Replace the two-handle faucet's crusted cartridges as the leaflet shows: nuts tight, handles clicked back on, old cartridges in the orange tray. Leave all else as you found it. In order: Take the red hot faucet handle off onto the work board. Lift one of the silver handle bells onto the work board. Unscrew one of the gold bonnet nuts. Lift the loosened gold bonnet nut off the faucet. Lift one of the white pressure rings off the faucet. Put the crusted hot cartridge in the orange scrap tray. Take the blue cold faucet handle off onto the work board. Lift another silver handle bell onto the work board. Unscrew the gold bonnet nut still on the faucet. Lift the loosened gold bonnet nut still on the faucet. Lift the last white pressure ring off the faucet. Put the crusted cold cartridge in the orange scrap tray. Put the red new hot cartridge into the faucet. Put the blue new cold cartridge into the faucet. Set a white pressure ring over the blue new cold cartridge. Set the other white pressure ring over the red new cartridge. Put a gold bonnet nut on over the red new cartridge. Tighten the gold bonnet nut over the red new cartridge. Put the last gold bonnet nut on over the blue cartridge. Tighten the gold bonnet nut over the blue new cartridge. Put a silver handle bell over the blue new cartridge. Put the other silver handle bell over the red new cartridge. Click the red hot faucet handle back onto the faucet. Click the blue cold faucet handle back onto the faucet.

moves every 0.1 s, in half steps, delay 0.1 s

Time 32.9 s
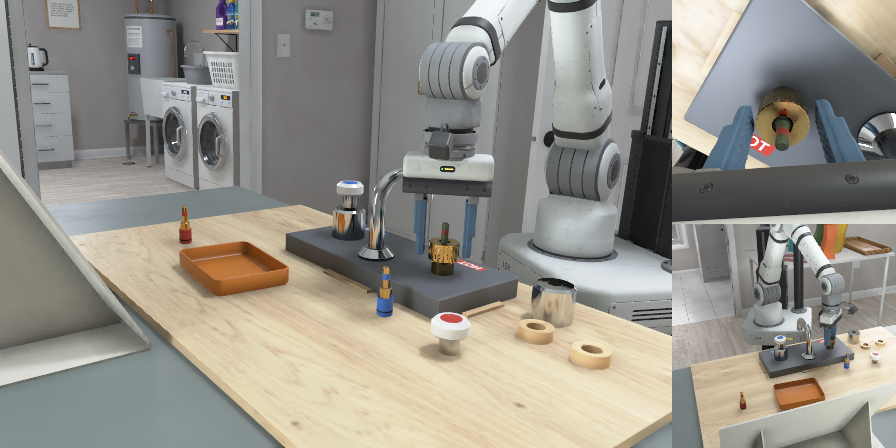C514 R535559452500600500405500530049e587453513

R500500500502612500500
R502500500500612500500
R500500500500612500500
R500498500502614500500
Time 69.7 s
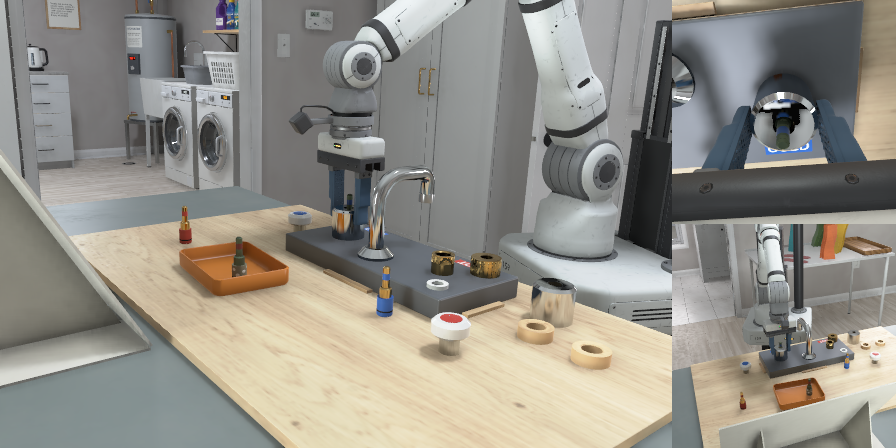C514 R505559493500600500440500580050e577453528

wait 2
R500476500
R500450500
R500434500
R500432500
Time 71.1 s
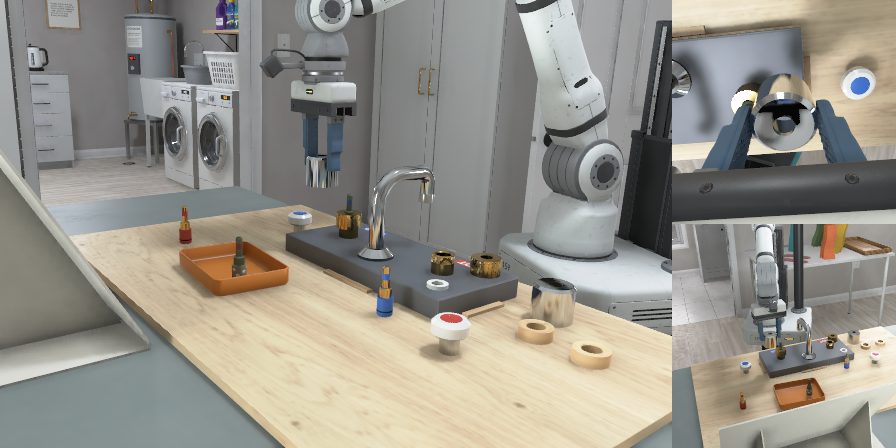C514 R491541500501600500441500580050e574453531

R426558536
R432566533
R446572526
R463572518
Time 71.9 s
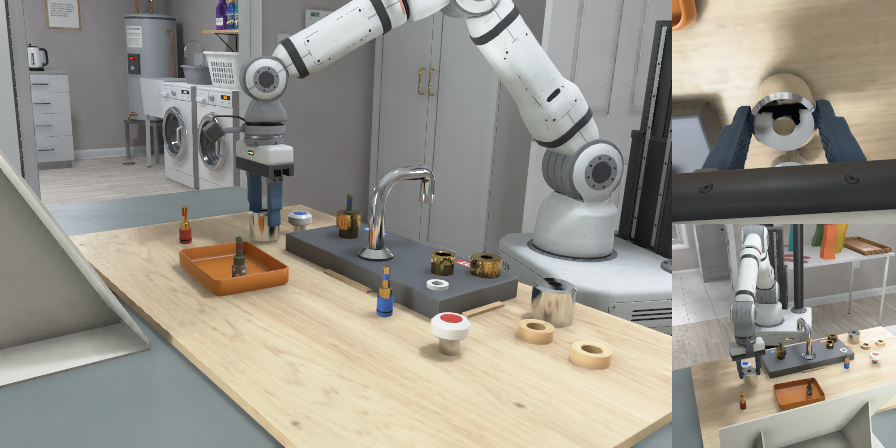C514 R470566510500600500441500580050e552467530

hold
R502500500500500500518
hold
hold
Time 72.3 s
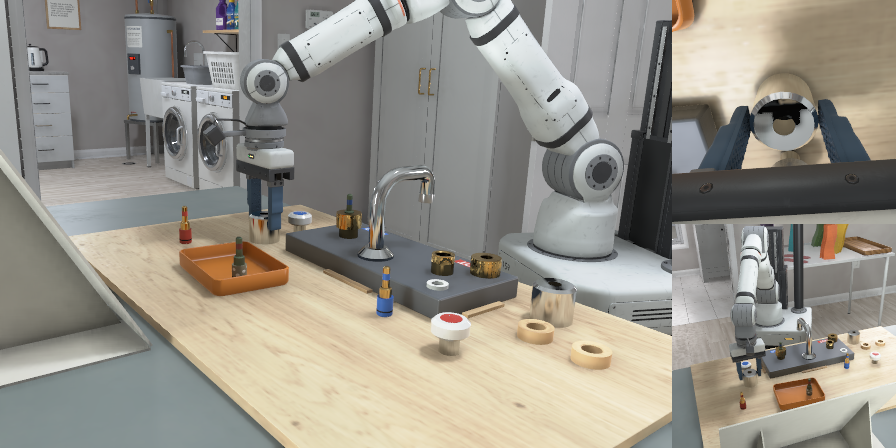C514 R470567510499600500440499580058e552467530

hold
R500496500498502500500
R502478499500516500500
R507458496500530500500
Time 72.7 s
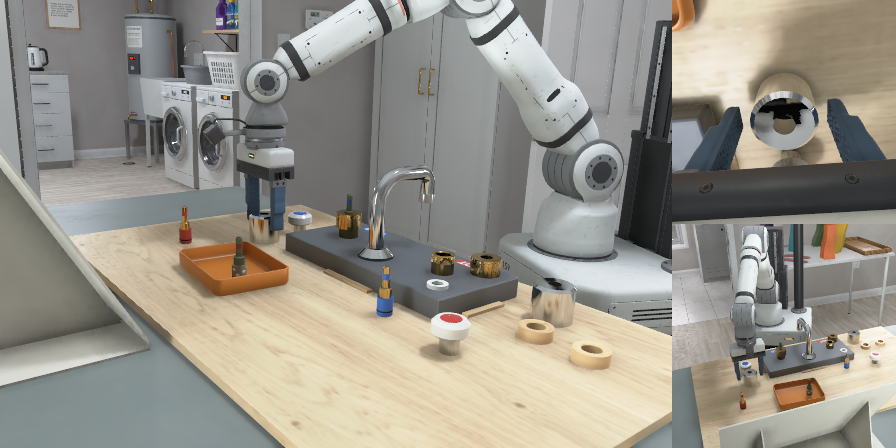C514 R470566510500600500442500582068e552467530

R521444489500536500500
R537444482500536500488
R557454475500536498500
R571468468500536498500
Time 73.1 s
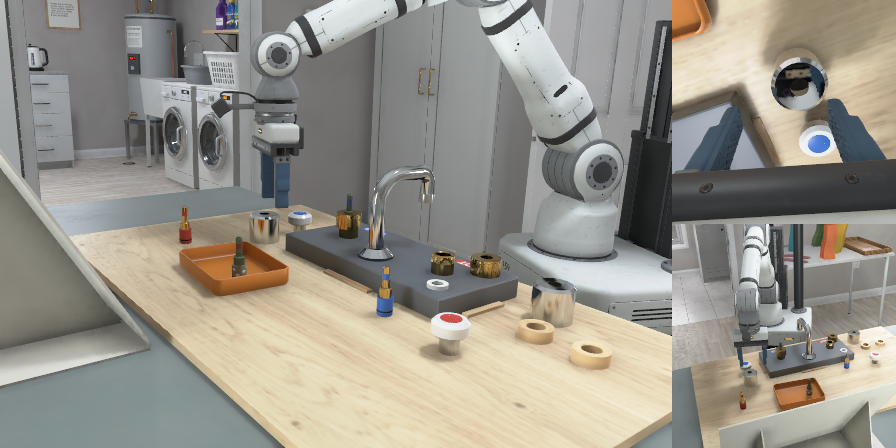C514 R476555507499600500465500594064e558462531

R577482463500536500500
R579492461500536500500
R579502461500538498500
R576508465500538498500
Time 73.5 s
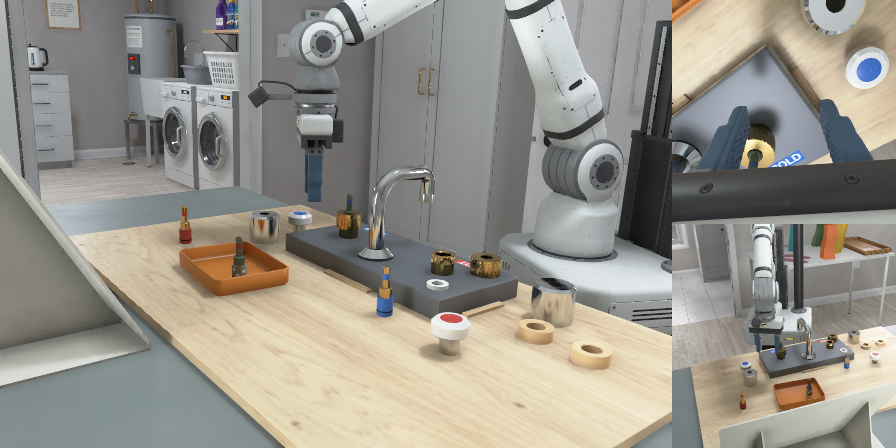C514 R492552499499600500492500600056e571455530

R562518472500536500500
R546528480500536500500
R524536487500536498500
R508536494500534498500
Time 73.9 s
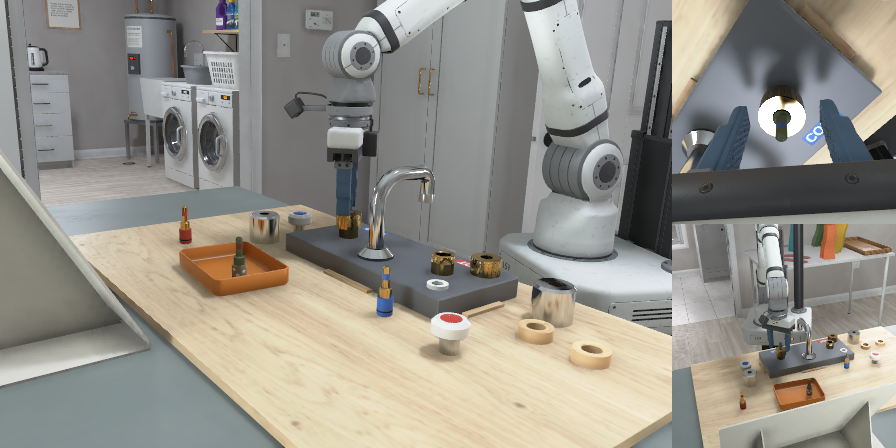C514 R504556493499600500520500598056e578452529

R500522500500522500500
hold
hold
R500500500500498500460
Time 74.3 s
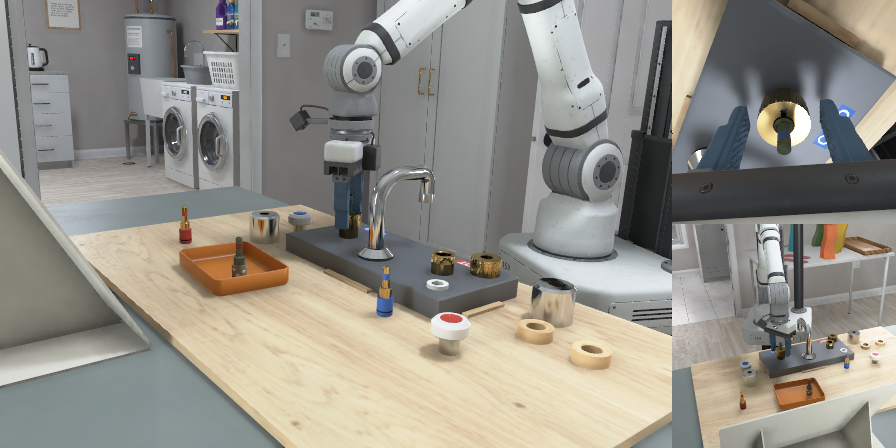C514 R505560493500600500532500595056e577453527

R500500500500500500460
R500500500500500500460
R500500500500500500460
R500500500500500500460
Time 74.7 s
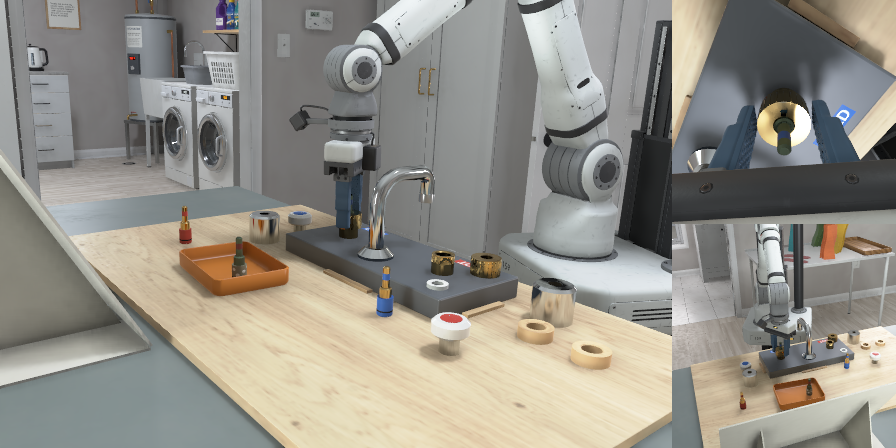C514 R505560493500600500532500595040e577453527

R500500500500500500490
R500500500500500500490
R500500500500500500490
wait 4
R500500500498454500500
R500500500498408500500
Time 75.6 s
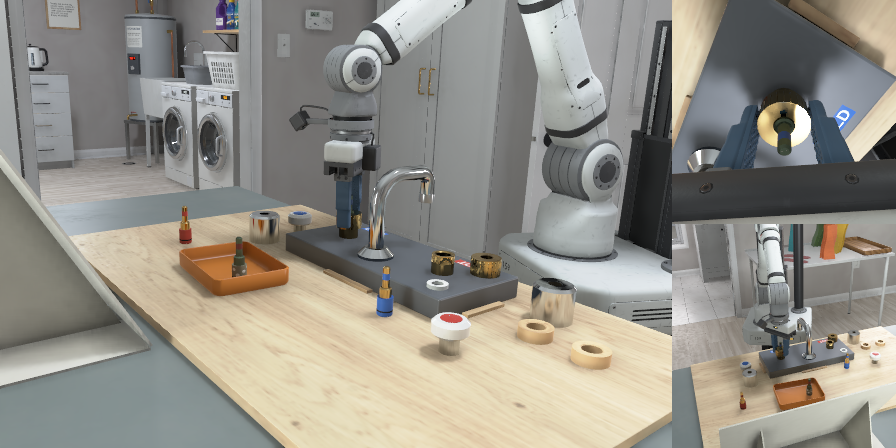C514 R505560493500600500529500596039e577453527

R500498500498390500500
R500498500498390500500
R500498500498390500500
R500498500498390500500
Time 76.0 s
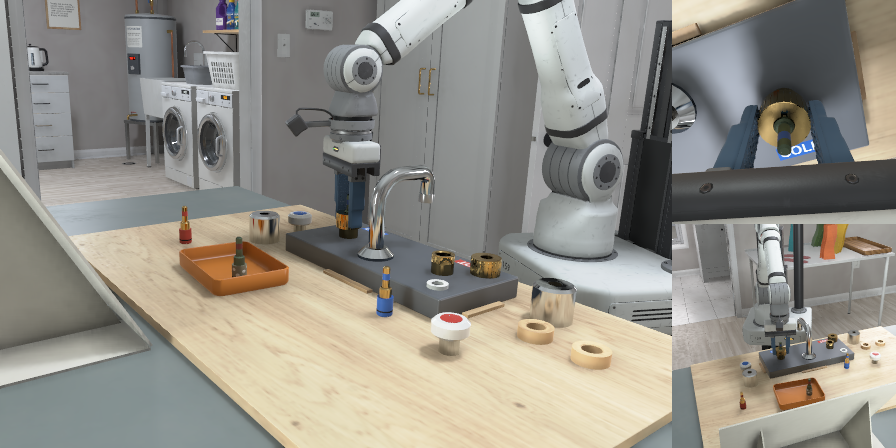C514 R505560493500600501451499587039e577453527

R500498502498390500500
R500498502497390497500
R500498502497390497500
R500498502499390498500
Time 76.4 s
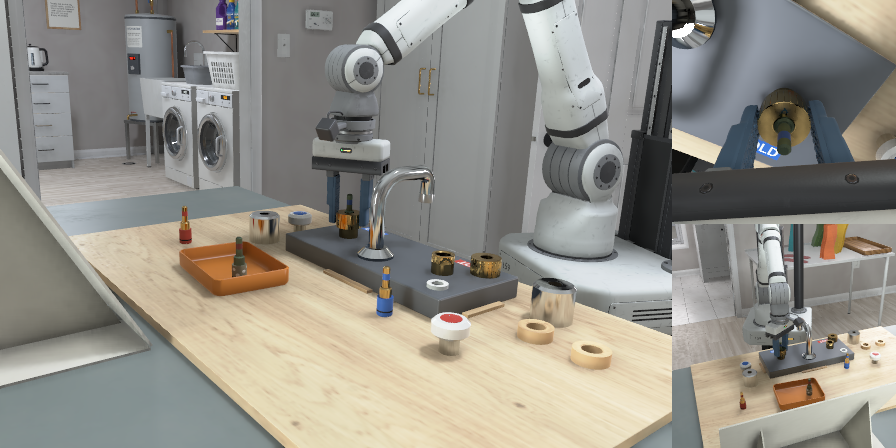C514 R505560493499600500403499524039e577453527

R500498502499390498500
R500498502499390498500
R500498502499390498500
R498498501499390498500
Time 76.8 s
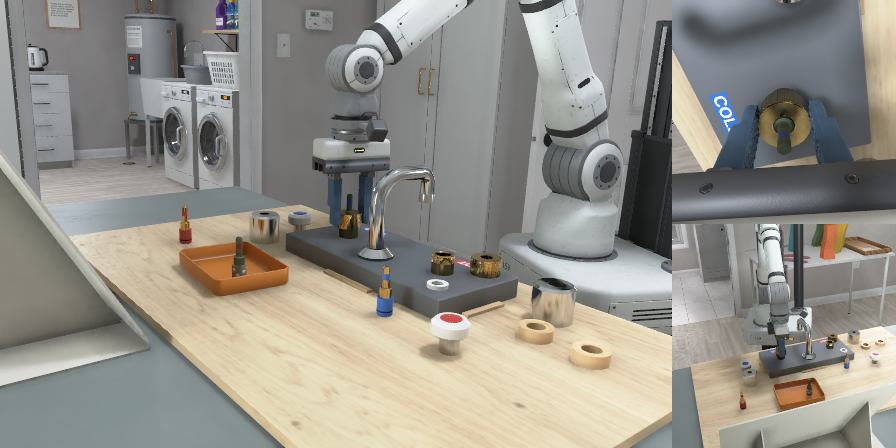C514 R505560493499600500416499446039e577453528

R498498501500390498500
R498498501500388500500
R498498501500388500500
R498498501500398500510
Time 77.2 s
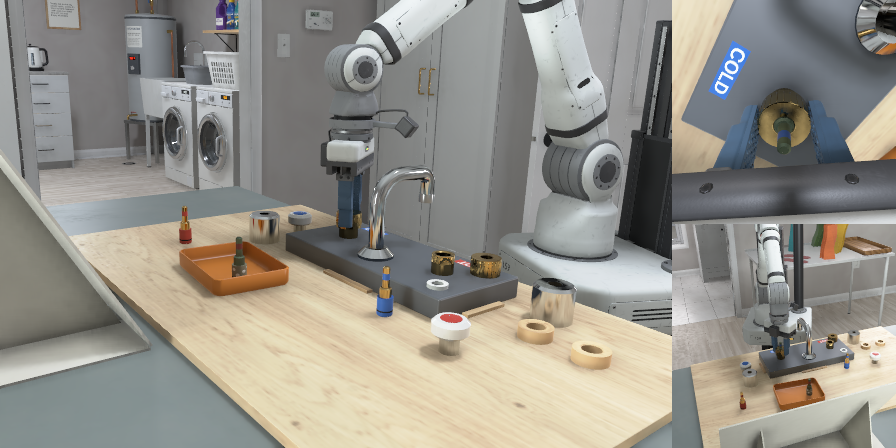C514 R505560493500600500483500401039e577453528

R498500501500436500500
R498500500500476500500
R498500500
R500498500500508500500
